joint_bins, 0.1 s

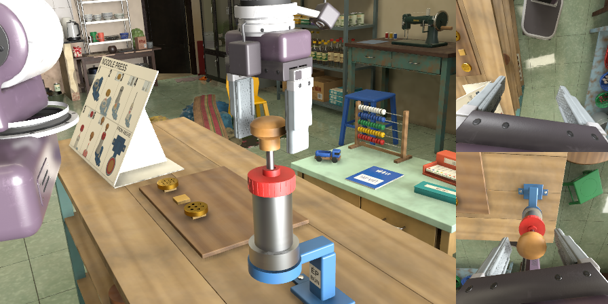R joints 106 4 23 116 0 38 136, -23 -482 1113, 0 1 -100, -88 -47 -1, 80. L joints -38 22 -11 114 0 55 38, 347 -39 1193, 0 0 -100, 0 100 0, 94. Torso joints 824. Base. Camera -552 -321 1287, 92 -19 -33, -22 -97 -6

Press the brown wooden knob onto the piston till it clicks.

128 126 126 128 128 132 128 216 128 128 128 128 128 128 128 255 128 128 128 128
